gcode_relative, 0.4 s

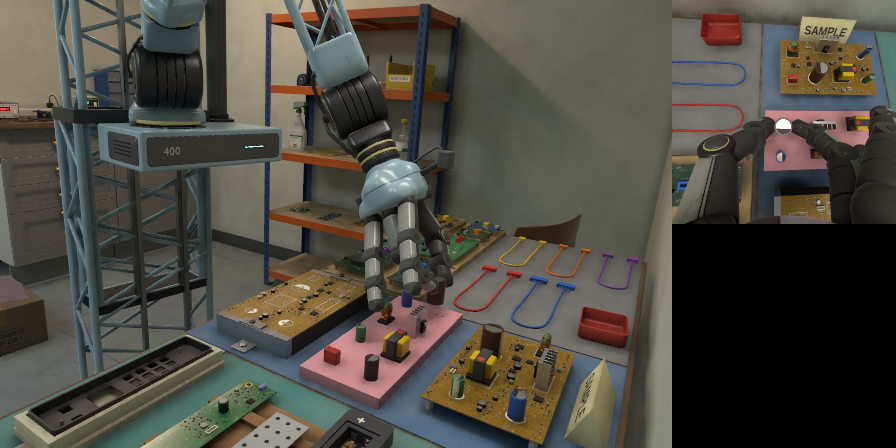R 748 27 72, 58 3 -82, 12 -99 5, 19, tips 0 -24 176, 30 114 166, 0 19 177, -30 112 167. Camera 1084 -544 315, -66 71 -26, 72 69 5

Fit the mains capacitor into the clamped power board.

G91 G1 X-51.3 Y-28.4 Z16.0 A-0.3 B-0.1 C-26.1 S4.6
M100 (index) 0.0 -5.9 3.5
M100 (ring) 0.0 -6.0 3.4
